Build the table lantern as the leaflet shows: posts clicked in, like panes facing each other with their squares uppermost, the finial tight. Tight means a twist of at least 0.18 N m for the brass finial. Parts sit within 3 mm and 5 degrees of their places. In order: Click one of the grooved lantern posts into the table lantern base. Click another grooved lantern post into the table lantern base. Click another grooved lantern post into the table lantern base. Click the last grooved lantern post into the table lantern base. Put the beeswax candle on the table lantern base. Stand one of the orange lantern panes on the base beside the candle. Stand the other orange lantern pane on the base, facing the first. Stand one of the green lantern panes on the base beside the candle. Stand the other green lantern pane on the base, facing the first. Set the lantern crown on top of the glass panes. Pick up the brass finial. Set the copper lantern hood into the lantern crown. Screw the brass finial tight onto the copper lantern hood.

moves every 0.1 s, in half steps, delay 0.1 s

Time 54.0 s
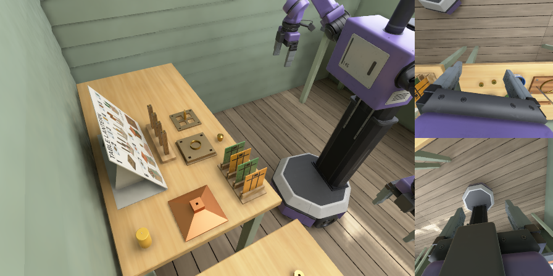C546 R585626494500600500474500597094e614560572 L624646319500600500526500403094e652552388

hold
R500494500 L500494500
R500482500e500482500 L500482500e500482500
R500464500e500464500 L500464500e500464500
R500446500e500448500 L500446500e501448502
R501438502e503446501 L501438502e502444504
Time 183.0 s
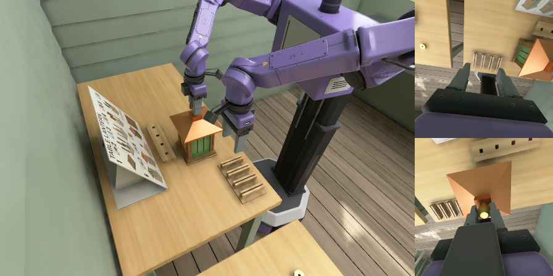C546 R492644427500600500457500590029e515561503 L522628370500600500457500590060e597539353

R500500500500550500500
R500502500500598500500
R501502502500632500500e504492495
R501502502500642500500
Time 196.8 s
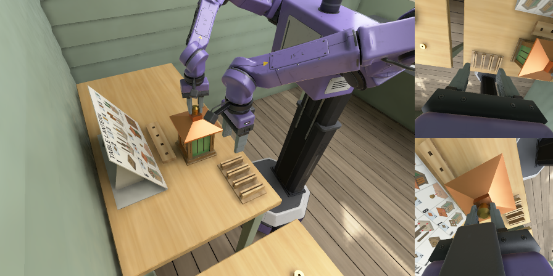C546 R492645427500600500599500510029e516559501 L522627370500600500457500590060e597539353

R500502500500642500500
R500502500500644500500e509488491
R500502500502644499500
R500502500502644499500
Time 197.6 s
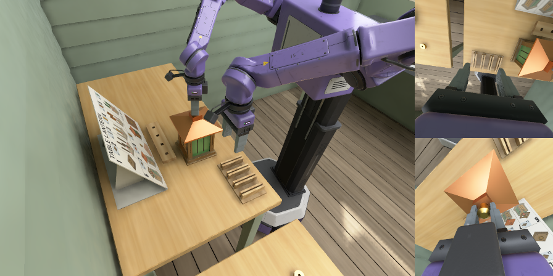C546 R492645427500600500492500400029e519555498 L522627370500600500457500590060e597539353

R502502499502642499500
R500502500502644499500
R498502501500644500500e518484483
R498500501502644499500
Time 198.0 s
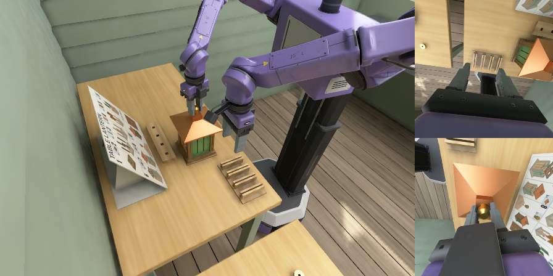C546 R492645427500600500419500441029e521553496 L522628370500600500457500590060e597539353

R500500500500646500500
R501500502502620499500
R501500502500574500500
hold
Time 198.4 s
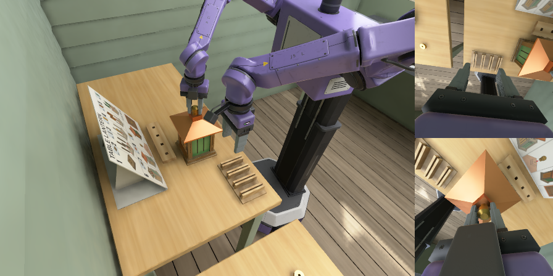C546 R492646427500600500402500521030e525550493 L522628370500600500457500590060e597539353

hold
hold
R500502500500520500500
R500504500500536500500
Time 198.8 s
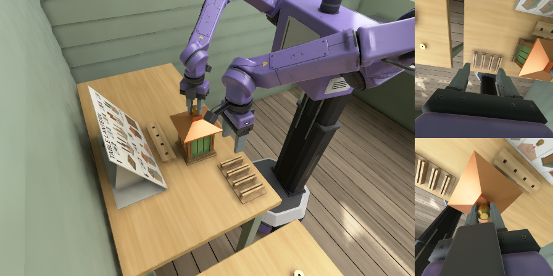C546 R492646427500600500406500533029e525550493 L522628370500600500457500590060e597539353

R500504500500534500500
hold
R500502500500506500500
hold
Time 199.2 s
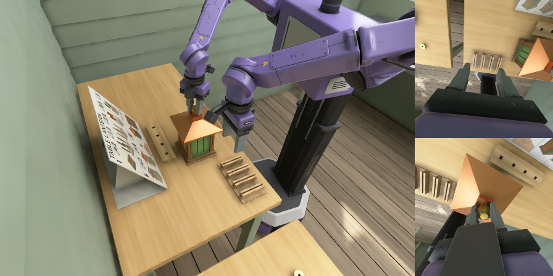C546 R492646427500600500412500548029e526549492 L522627370500600500457500590060e597539353

R500502500500502500506
R500502500500502500505
R500502500500514500500
R500502500500526500500e510494485
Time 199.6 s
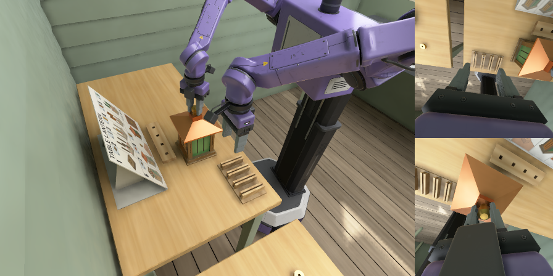C546 R492646427500600500413500549028e526549492 L522628370500600500457500590060e597539353

R502504499499536498500e532482467
R502502499500536500500e546478450
R500502500500528500500
Re522492477
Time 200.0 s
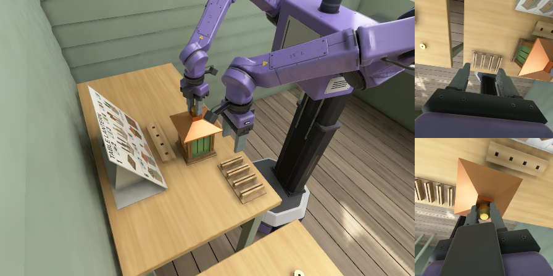C546 R492646427500600500423500564029e530547488 L522627370500600500457500590060e597539353

hold
hold
hold
R500502500500502500526
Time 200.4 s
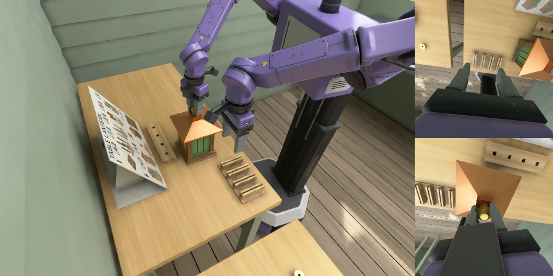C546 R492646427500600500426500567029e533546485 L522628370500600500457500590060e597539353

hold
hold
hold
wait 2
R503466505500496500500e500484521
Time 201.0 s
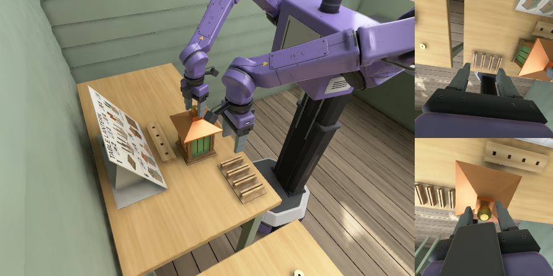C546 R492646427500600500426500568055e533546485 L522628370500600500457500590060e597539353

R505434518500488500525e503464539
R510418544500476500500
R518428575500466500500
R523444597500458500500
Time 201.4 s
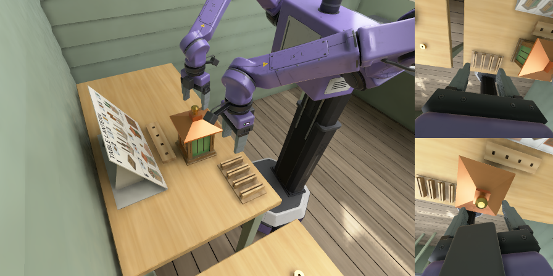C546 R493636431500600500421500561080e533541490 L522628369500600500457500590060e597539353

R526454607500456500500
R528464610502456499500
R529472612502456499500
R528480615502456499500
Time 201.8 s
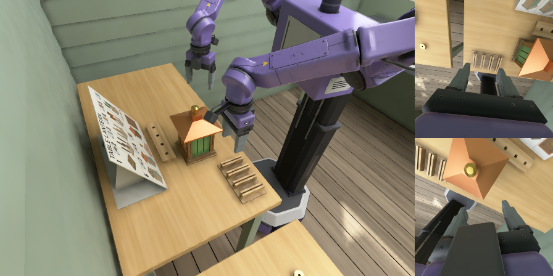C546 R497628449499600499408500539080e536530507 L522628370500600500457500590060e597539353

R528490615502456499500
R527498613502456499500
R527504608502458499500
R522508595502464499500e527492574
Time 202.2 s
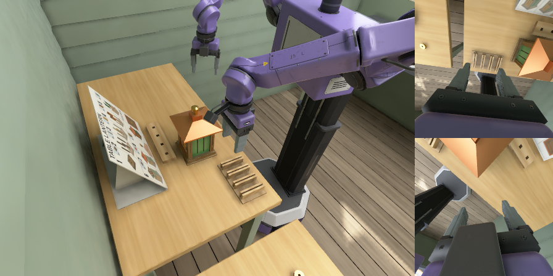C546 R502626469499600499401500513080e540525526 L522628370500600500457500590060e597539353

R520508578502470499500
R512506548
R507504521502490499500
R501502506
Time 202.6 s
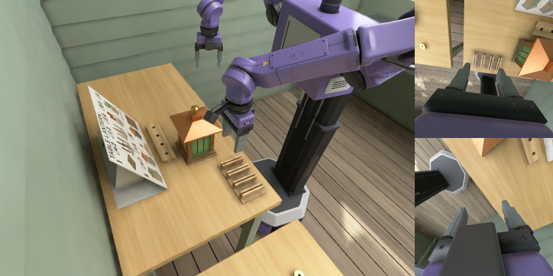C546 R505627481500600499400500496080e544524538 L522627370500600500457500590060e597539353

hold
hold
hold
hold
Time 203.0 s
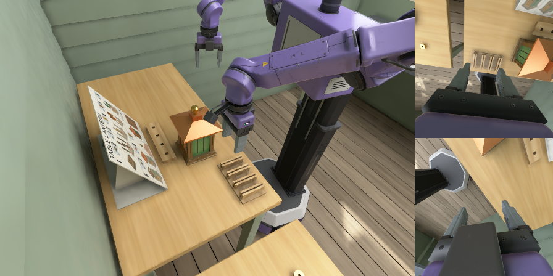C546 R505628482500600500400500495080e544524538 L522628370500600500457500590060e597539353

hold
hold
hold
hold
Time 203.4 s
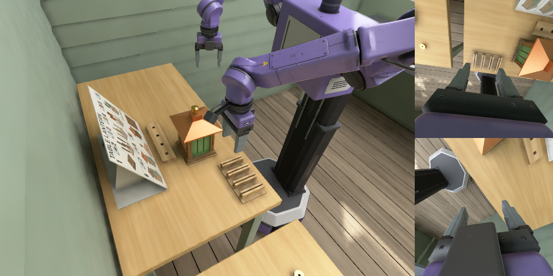C546 R505628482500600500400500495080e544524538 L522628370500600500457500590060e597539353

hold
hold
hold
hold
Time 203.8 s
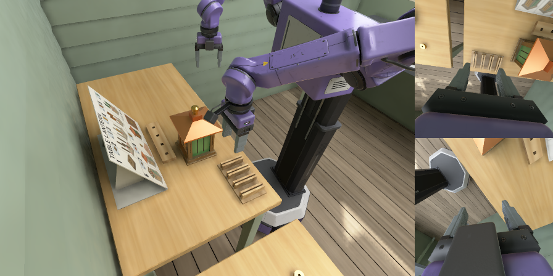C546 R505628482500600500400500495080e544524538 L522628370500600500457500590060e597539353

done
